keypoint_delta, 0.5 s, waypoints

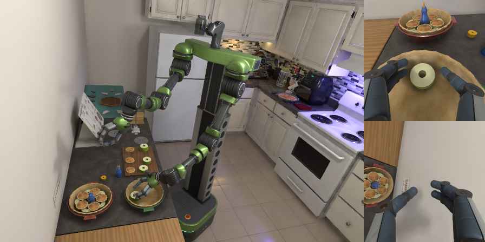R -284 635 902, -60 48 -64, -37 -87 -31, 26, tips 0 -22 145, 12 21 147, -12 21 146. L -132 1002 968, -78 56 -28, -25 13 96, 65, tips 0 41 145, 12 -40 146, -12 -41 146. Camera 1916, 6 47 88, 99 -13 0

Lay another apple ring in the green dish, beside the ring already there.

R500500501502503500499495498t500499500i500501500m500500500 L473423577540547496572561497t500501500i500499500m500499500
